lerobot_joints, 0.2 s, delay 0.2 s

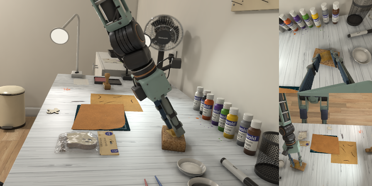R joints 19 53 13 96 103 2 55, 699 -58 56, 56 8 -83, 15 -99 0, 42. Torso joints 347. Camera 442 -683 322, 22 94 -26, 97 -20 10
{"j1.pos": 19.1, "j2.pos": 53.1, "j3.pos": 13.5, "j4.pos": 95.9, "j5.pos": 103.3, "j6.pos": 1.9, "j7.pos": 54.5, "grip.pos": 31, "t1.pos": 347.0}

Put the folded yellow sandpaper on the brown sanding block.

{"j1.pos": 19.5, "j2.pos": 53.1, "j3.pos": 14.1, "j4.pos": 96.0, "j5.pos": 103.0, "j6.pos": 1.5, "j7.pos": 54.5, "grip.pos": 42, "t1.pos": 347.0}
